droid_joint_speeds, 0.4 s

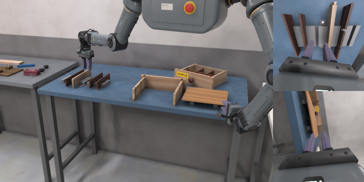R joints -33 32 -35 84 11 50 101, 221 -151 60, 78 63 0, 0 0 100, 24. L joints 12 28 66 61 14 -92 -81, 222 775 114, 0 0 -100, -4 100 0, 33. Torso joints 662. Base. Camera -1108 -471 654, 78 50 -37, 54 -84 -1

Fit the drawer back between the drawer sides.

[0.25, -0.18, -0.07, -0.26, -0.08, -0.02, -0.04, 0.75, 0.26, 0.43, 0.07, -0.91, 0.16, 0.45, 0.10, 0.65, -0.002, 0.000, 0.000, 0.000]
